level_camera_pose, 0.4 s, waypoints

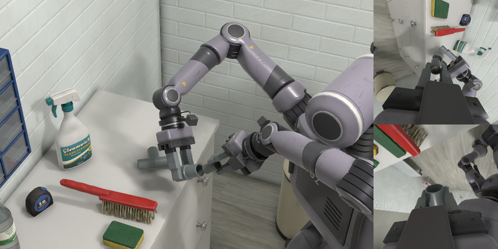R -6 1181 1167, 22 70 -69, 67 41 62, 39. L 82 1100 1124, -61 72 33, -63 -69 35, 26. Camera 1325, 0 65 76, 100 0 0
R499795542522570431567541562039 L521775531439572533437431535026

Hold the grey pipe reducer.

R499795542522570431567541562029 L518777532439572533437431534000
